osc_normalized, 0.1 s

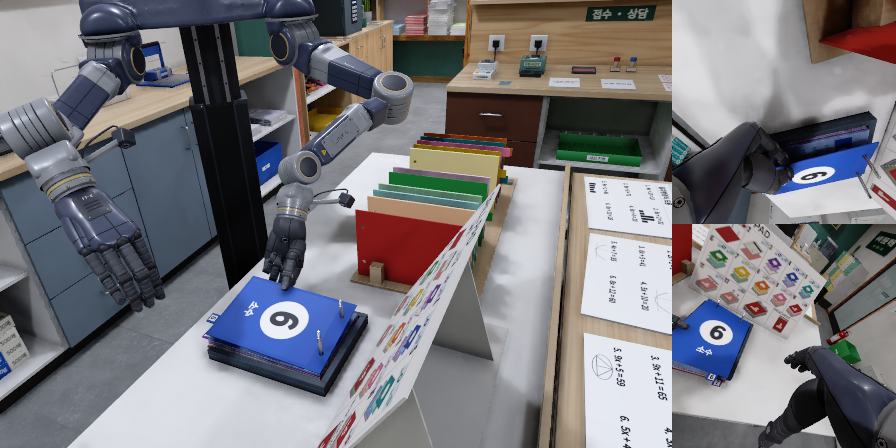R 710 -160 188, 0 0 -100, 81 58 0, 96, tips 15 -12 123, 21 106 124, 4 106 125, -13 107 122, -28 104 102. L 620 60 55, 91 -36 -21, 26 11 96, 0, tips 14 -39 124, 17 -53 126, 6 -45 63, -10 -43 55, -22 -42 50. Base. Camera 1318 5 562, -85 19 -48, 25 97 -6

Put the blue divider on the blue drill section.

[0.000, 0.000, 0.000, 0.000, 0.000, 0.000, -1.00, 0.000, 0.000, 0.000, 0.000, 0.000, 0.000, 0.000, 0.000, 0.000, 0.000, 0.000, 0.000, 0.000, 0.000, 0.000, 0.002, -0.003, -0.004, 0.123, 0.074, -0.081, 1.00, 0.002, 0.008, 0.001, -0.003, -0.014, 0.007, 0.000, 0.000, 0.000, 0.000, 0.000, 0.000, 0.000, 0.000, 0.000, 0.000, 0.000, 0.000]
